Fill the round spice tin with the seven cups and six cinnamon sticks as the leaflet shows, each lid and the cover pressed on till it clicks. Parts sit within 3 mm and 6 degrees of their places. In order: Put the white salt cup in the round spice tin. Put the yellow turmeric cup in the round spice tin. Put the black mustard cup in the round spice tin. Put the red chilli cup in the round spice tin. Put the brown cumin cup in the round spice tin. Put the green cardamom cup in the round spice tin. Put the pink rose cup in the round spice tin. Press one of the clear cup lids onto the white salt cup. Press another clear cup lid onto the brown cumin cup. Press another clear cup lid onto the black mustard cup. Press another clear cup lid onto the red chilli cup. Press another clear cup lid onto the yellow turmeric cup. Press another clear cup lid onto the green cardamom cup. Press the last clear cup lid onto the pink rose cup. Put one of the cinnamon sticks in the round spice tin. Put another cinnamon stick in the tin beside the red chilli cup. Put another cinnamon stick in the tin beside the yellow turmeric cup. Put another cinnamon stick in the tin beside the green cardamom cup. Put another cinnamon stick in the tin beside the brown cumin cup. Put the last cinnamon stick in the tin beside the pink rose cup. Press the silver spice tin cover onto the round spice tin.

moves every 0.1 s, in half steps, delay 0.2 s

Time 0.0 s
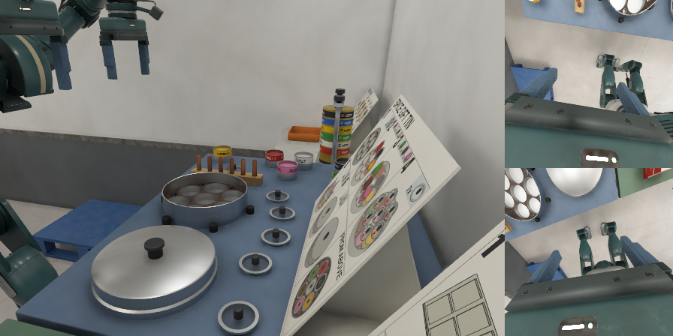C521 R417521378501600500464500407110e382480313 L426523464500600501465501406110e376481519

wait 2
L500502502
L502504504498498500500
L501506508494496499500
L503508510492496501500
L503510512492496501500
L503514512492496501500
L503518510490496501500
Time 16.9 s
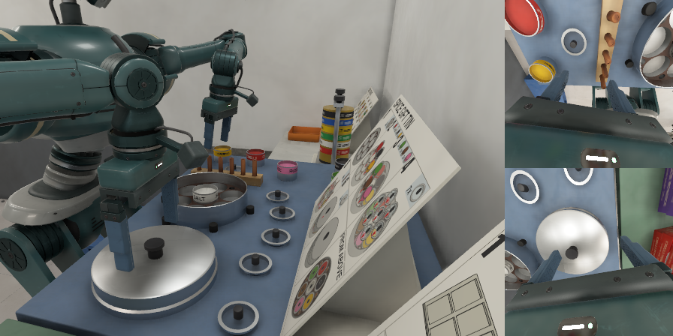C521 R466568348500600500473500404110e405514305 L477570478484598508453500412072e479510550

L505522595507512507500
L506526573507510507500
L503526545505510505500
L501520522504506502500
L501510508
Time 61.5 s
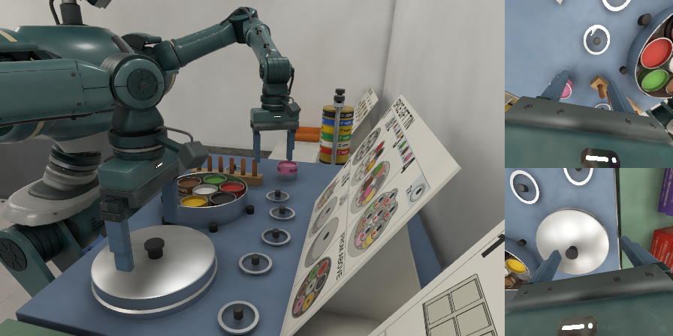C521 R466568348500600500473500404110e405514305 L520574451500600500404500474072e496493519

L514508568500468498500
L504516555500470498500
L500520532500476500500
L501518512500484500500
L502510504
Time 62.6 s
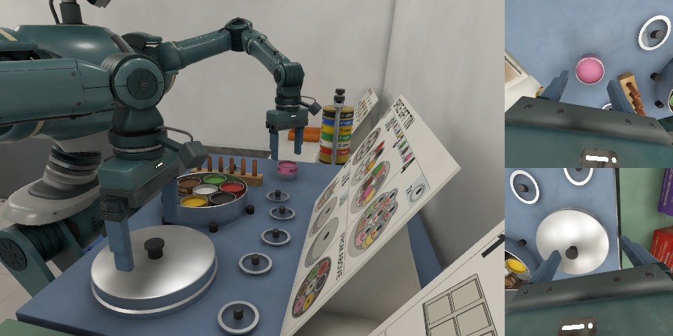C521 R466568348500600500473500404110e405514305 L526578469500600500418500443072e492499531

L500526500e506526501
L500526500
L500524500
L500516500
L500508500500500500460
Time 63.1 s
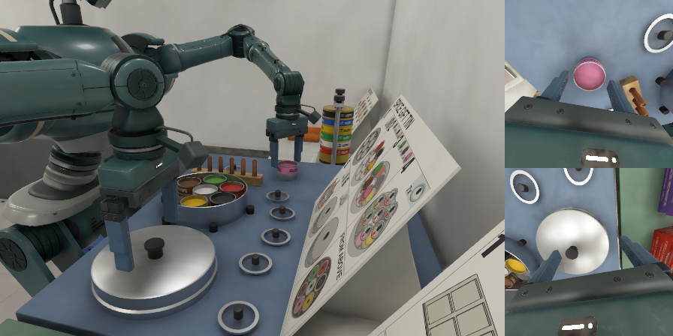C521 R466568348500600500473500404110e405514305 L526585468500600500418500443072e493504531

L500504498500500500460
L500504498500500500460
L500502500500500500460
L500502500500500500490
L500502500500500500490
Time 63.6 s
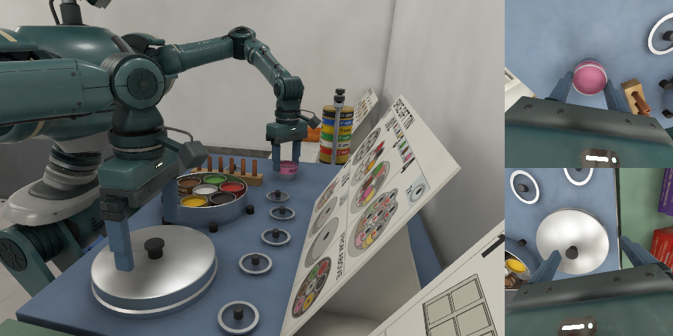C521 R466568348500600500473500404110e405514305 L526587468500600500418500443057e494505530

L500500500500498500490
L500488500500496500500
L498474500500492500500
L493452495500482500500
L483436488500472500500
L472434479500468500500e493464495
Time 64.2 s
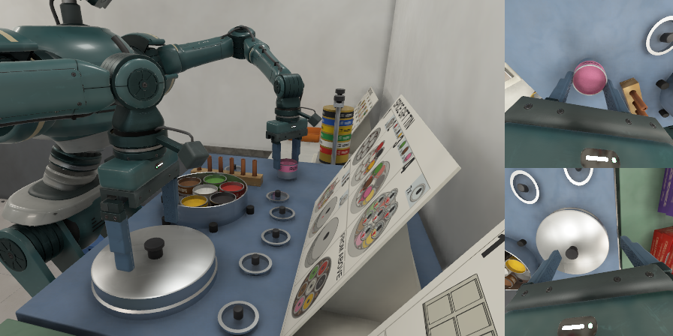C521 R466568348500600500473500404110e405514305 L526583468500600500421500439056e493502531

L461442471500466502500e493460491
L448452462500466502500
L437460452500468500500
L428470445500468500500
R502500500500500500460 L420478440500466502500
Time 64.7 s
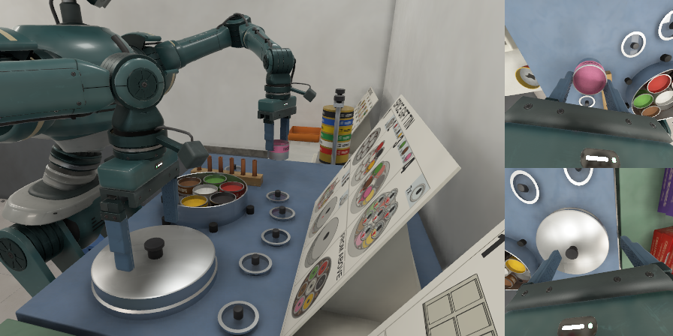C521 R466568348500600500473500404110e405514305 L515567460500600500443500418056e491493528

R509502509500500500460 L417486438500466502500e508464447
R518504522500500500460 L417492438500468500500e507462436
R533508542500500500460 L417496438500468502500e508468432
R549512562500500500460 L415500436498466502500e505470424
R560514573500500500460 L417504438498466500500e502470418
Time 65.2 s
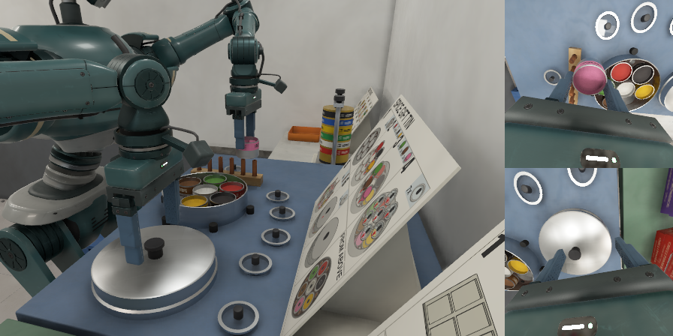C521 R469568352500600500473500404083e412513306 L493562443501600501470501405056e493484512

R563514580500498500460 L417506438500468500500e496472409
R565516582500498500466 L417510438500468502500e491476402
R567516582 L419516438498466502500e485480402
R567514582 L428524443498466502500
R567514582 L441530453500468500500
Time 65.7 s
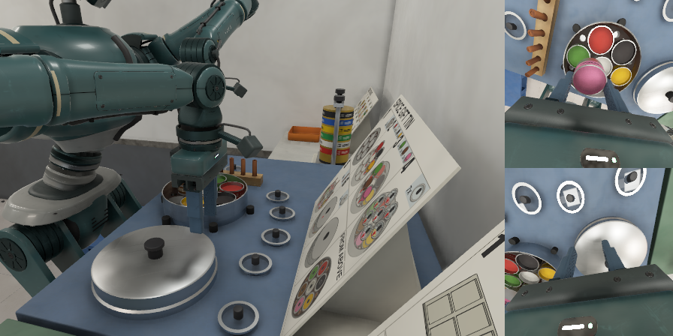C521 R486572372499600500474499403038e440512318 L471564426500600501500501400056e492476487

R567516582 L463530470500472500500
R567516582 L482524484498478500500
R567516582e565506580 L495514495
R567518580
R562520574
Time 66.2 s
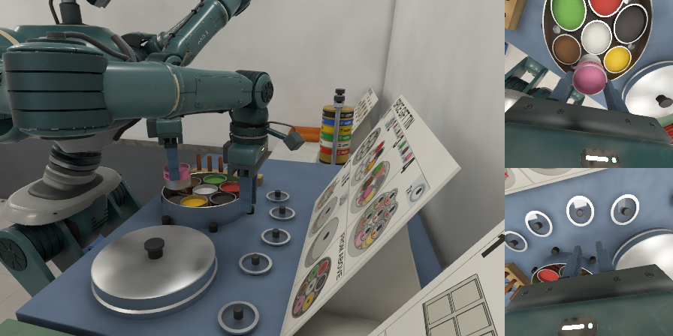C521 R504576394499600500474499403027e461514338 L459571417500600500525500403056e489476473

R555520565
R541518547
R525516527
R511510511 L500500500500498500500
R504504502
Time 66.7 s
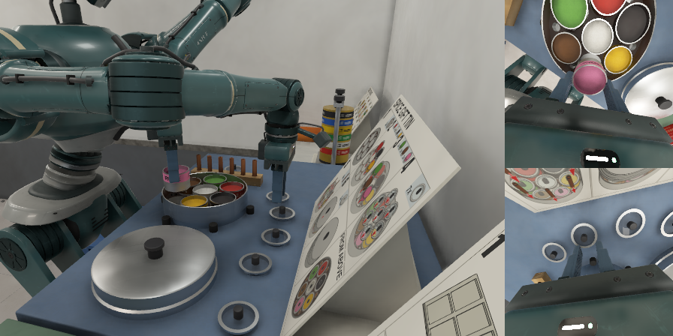C521 R518582411499600500474500404027e470518355 L459571417500600500525500403056e489476473

hold
hold
hold
hold
R500514496 L500512498
R503530494 L500524496
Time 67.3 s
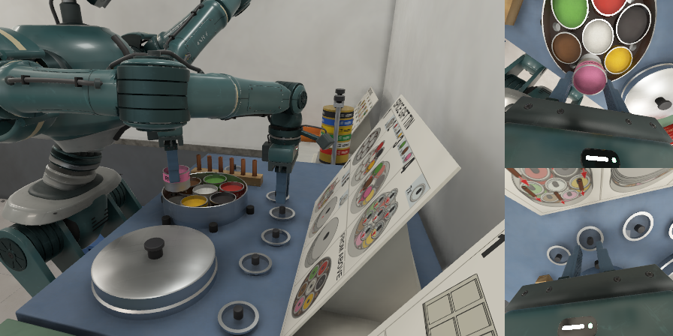C521 R518582412500600500474500403027e470518355 L459571417500600500526500403056e489476473

R503534494 L500534498
R500524498 L498536500
R500516500 L498534500
R500508500500500498473 L500528500
R500504500 L500524500
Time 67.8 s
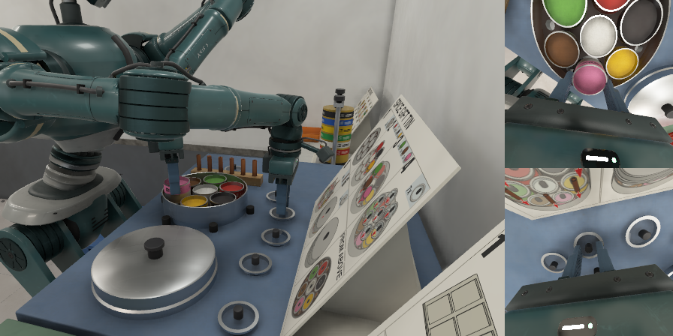C521 R519589411500600500474500403027e470522355 L459580417501600500526500403056e490480468

R500502500500500500500 L500518500e499504490
L500514500e497502492
L500508500e498502496
L500504500e500502498
Le502500500
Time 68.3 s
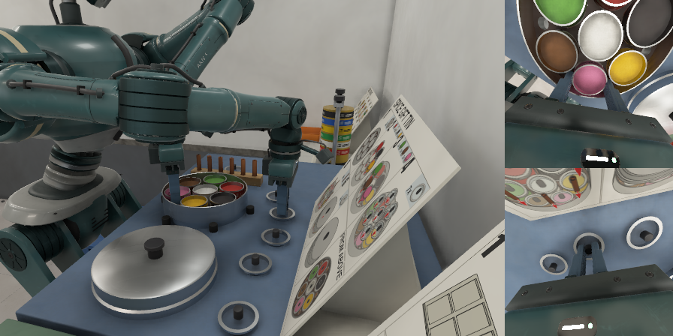C521 R519590411500600500474500403012e470522355 L459585417501600500526500403056e489482466

hold
hold
L502500500500500502510
L500500500500500502504
L500500500500500500500
hold
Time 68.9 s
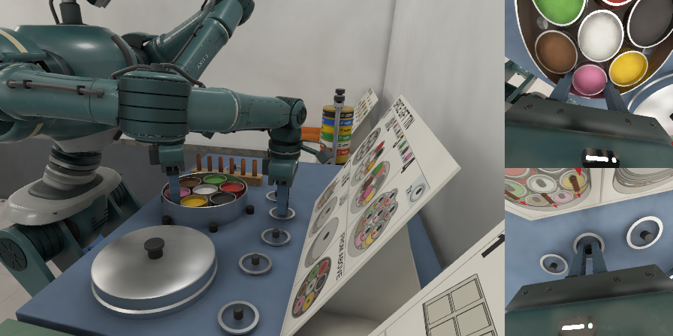C521 R519590411500600500474500403012e470522355 L459585417500600500526500403063e490482466

L500498500
L500488500
L502472502
L503454506500502500500
L506442515500506500500
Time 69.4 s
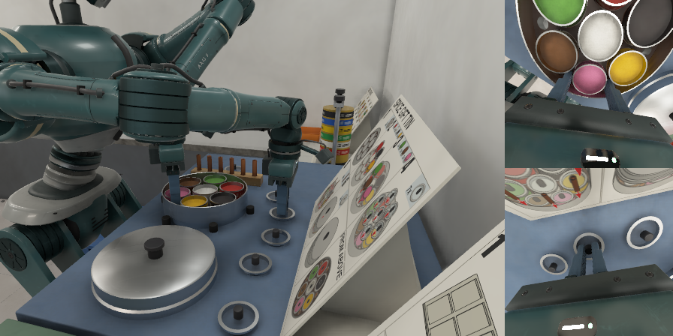C521 R519590411500600500474500403012e470522355 L459583417500600500526500403060e490481468

L516444534500508500500
L526452555500510500467e502474583
L536464575500512500500e502482601
R500500500 L542474585500512500500
R500490500 L545484594502512500500
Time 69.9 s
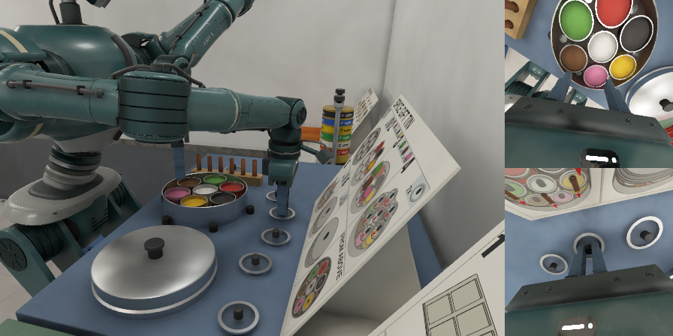C521 R519590411500600500474500403012e470522355 L464569426500600499519499402053e490475487

R498474502 L545492594502510500500
R488454503 L545498596500510500500
R475442505 L545502596500512500500e472528624
R457442509 L545510596502512498500e466540619
R438452515 L546516592502512498500e468572619
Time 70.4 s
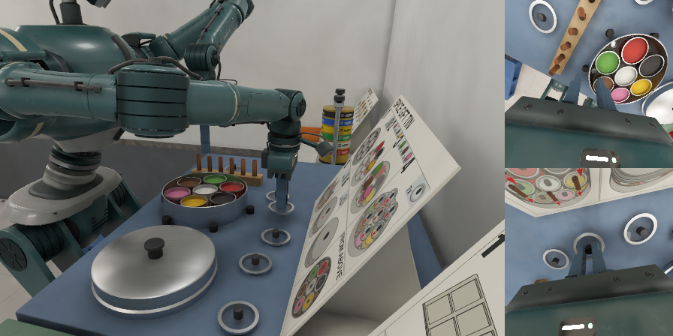C521 R517583412500600500474500403012e470517353 L476566452500600499509499400027e487480522

R421466519 L543526583500512500500e467590607
R409478522 L536536573500512500500e468592585
R401488523 L530548556502512498500e477576556
R401494523 L522554539502510498500e486562533
R407500521 L514548522502508498500e496546516
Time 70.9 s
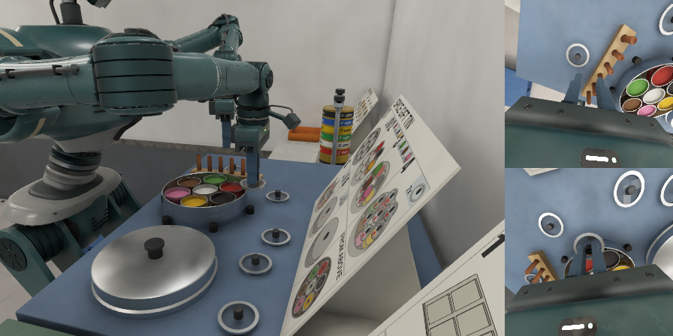C521 R497573416501600500474500403012e467511348 L486573474499600499497499400027e479501548

R417506519 L507536511500508498500
R442510513 L502518502
R467512508 L500506500
R485508504e502498504
hold
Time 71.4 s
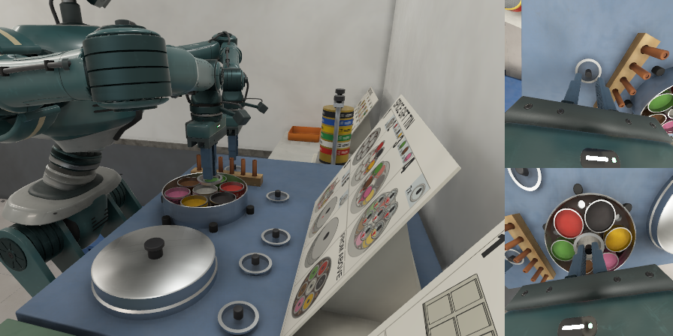C521 R477574421500600500474500403012e467510348 L489583479500600500491500400027e478508551

hold
hold
R500512500 L500518500
R500522500 L500536502
R500524500 L500536500
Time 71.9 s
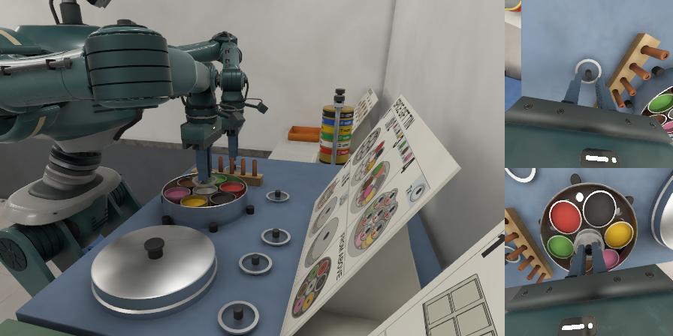C521 R476575422500600500474500403012e467510348 L489583479500600500491500400027e478509550

R500518500 L500524500
R500516500 L498516500e502516500
R500516500 L500508500500500500473e500516502
R500518500 L500504500
R500522500 L502504500
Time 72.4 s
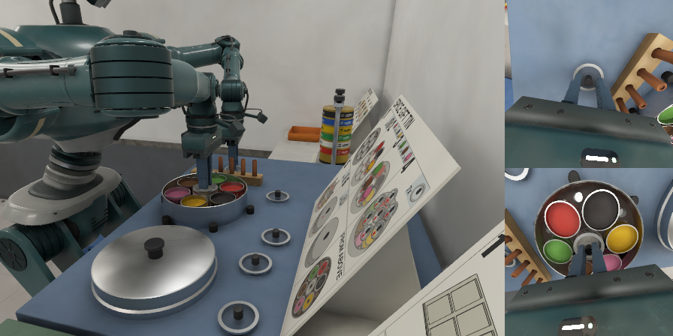C521 R476579422500600500474500403012e467513348 L488590479500600500491500400027e480512550

hold
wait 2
L502502500
hold
hold
R500510500
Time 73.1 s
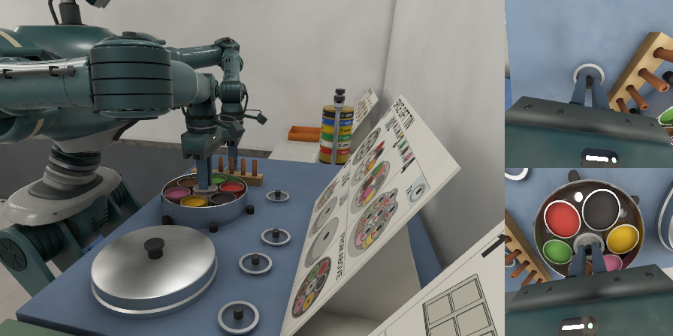C521 R476580422500600500474500403012e467513348 L488591479500600500491500400013e480513550

R500502500500500502510
R500500500500500502508
R500498500500500500500
hold
R500498500 L500500500
R500488500 L500488500
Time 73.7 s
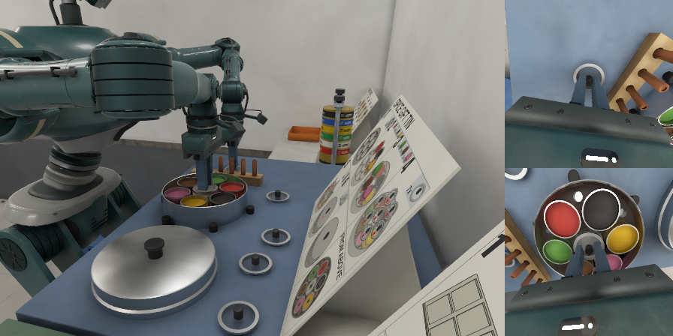C521 R476580422500600500474500403020e467513348 L489591479500600500491500400013e480513550

R500474498 L500472500
R505462489 L496448496
R513460475 L493428489
R524472448 L488420479
R535484424500500500507 L484426468
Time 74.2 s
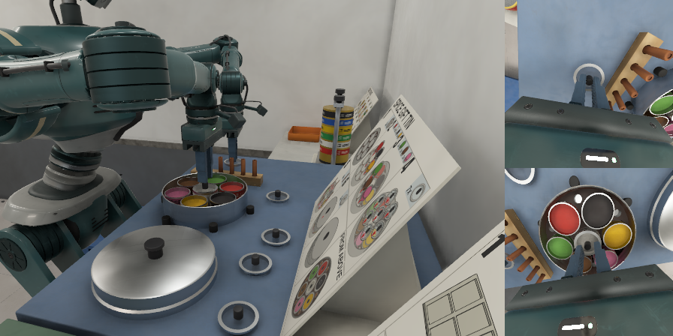C521 R477572419500600500474500403020e465509345 L488580478500600500491500400013e478509551

R543494406 L477438455502500500500
R544498400e449500436 L470452444e539448442
R540502400e448500442 L464466431e545444425
R538500400 L457478420
R534500395 L454490414500500502500
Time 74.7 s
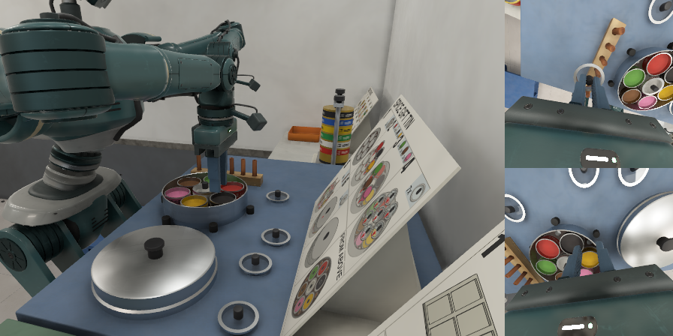C521 R487570395500600500474500403027e453509328 L481564464501600500491500400013e487497538

R530502395 L452502410
R526502394 L452512408
R522500394 L454522412
R518500393 L464536429e518500395
R514502395 L474546449
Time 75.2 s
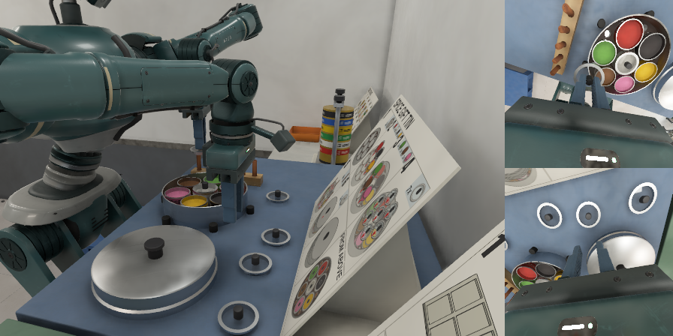C521 R495570366500600500474500403027e439512317 L468565440500600501491501400013e498490505

R510508400 L485544470
R504518412e464506482 L493534487
R502536432e473508487 L498518496
R501550454
R501550476
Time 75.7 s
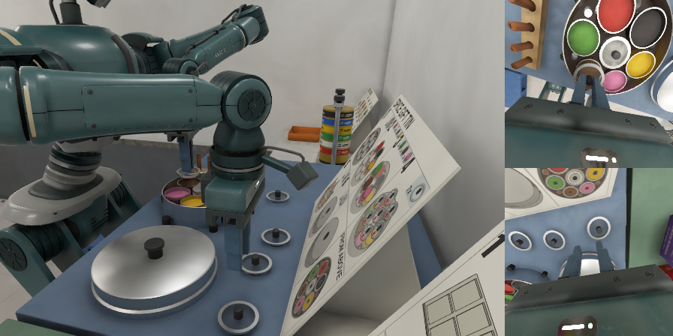C521 R497574341500600500474500403027e428514311 L464574432500600500491500400013e500493492

R501536492
R500518500
hold
R500500500
hold
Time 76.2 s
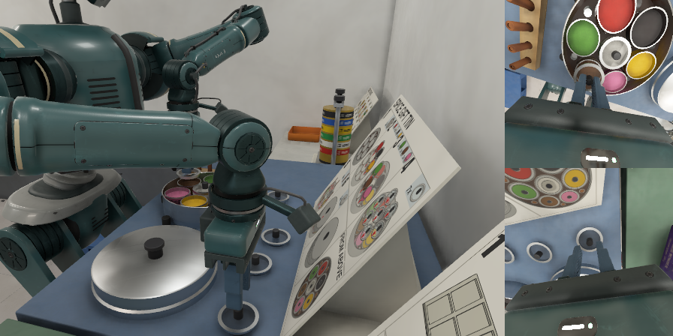C521 R497582338500600500474500403027e428517311 L464574432500600500491500400013e500493492

R500504500 L500502500
R500516498 L500512500
R500530498 L500522502
R500532498 L500522502
R500526500 L500520502
R500514500 L498518500
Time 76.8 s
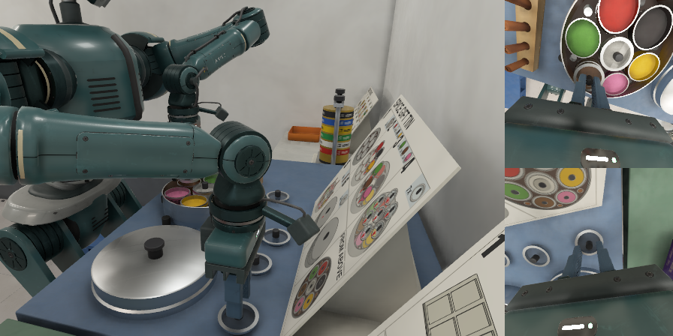C521 R497587337500600500474500403027e428519311 L464578432500600500491500400013e501495491

R500508500500500500473 L500516500
L500516500
R500504500 L500520500
L500520500
L500520500
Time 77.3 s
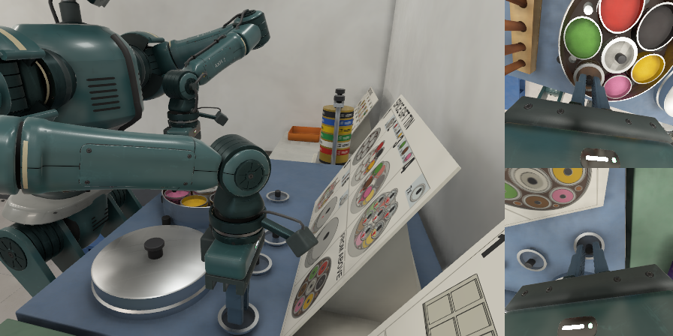C521 R497590338500600500474500403013e429520311 L464580432501600500491500400013e502496490

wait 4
L500510500
L500502500500500502510
L500500500500500502508
L500498500
hold
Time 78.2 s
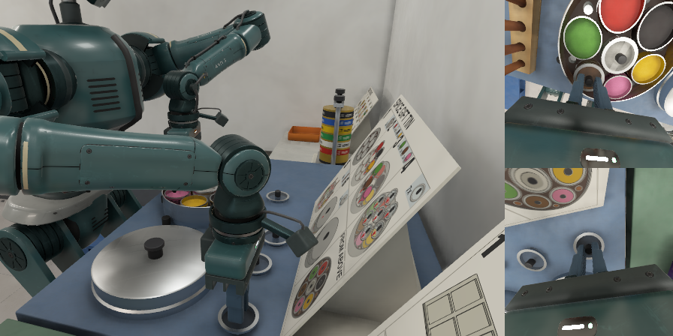C521 R497590338500600500474500403012e428520311 L464580432500600500491500400021e502496491

L500496500
R500490500 L500486500
R500476504 L504476500
R497462522 L516474504500500498500
R495454544 L531476510500502496500
